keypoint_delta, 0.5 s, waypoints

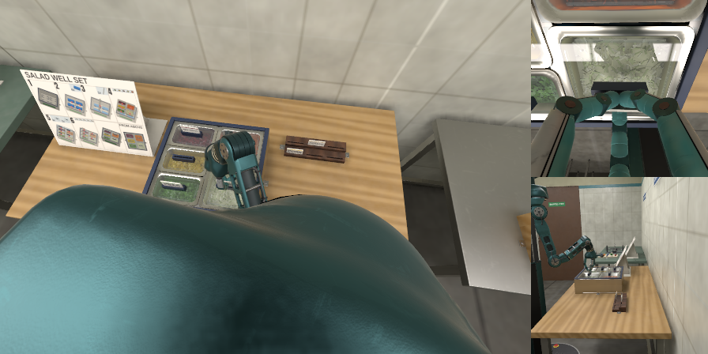R -126 679 289, -3 99 -12, 78 -5 -62, 2, tips 0 -9 151, 7 4 151, -11 6 153. Base. Camera 846, 0 91 41, 100 0 0

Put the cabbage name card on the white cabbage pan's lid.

R500500500484501513517499487t500488502i511506502m493504500
